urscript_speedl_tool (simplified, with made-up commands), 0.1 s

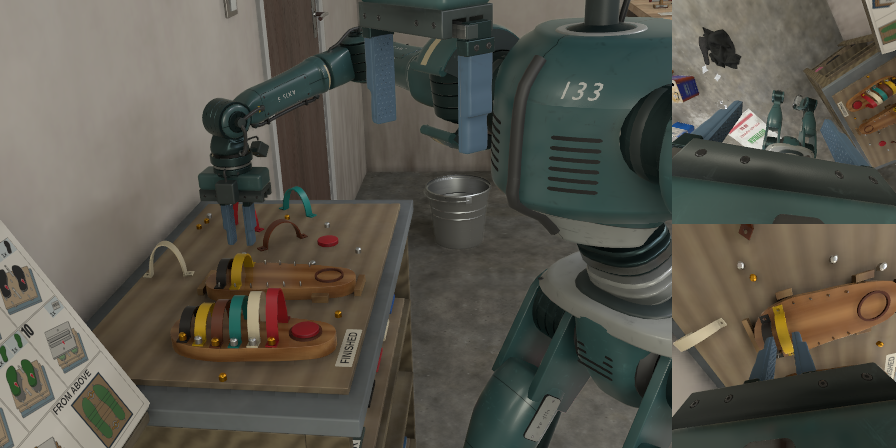R -199 504 1201, 0 100 0, 97 0 -24, 23. L 61 162 603, 0 100 0, -50 0 87, 110. Base. Camera 605, -3 38 93, 100 7 0

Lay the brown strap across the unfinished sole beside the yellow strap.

right: speedl(in_tool([0.158, -0.011, -0.019, 0.00, 0.02, 0.66]), a=5)
right: rq_move(187)
left: speedl(in_tool([0.000, 0.000, 0.000, 0.00, 0.00, 0.00]), a=5)
left: rq_move(0)
set_base([0.000, 0.000, 0.00])
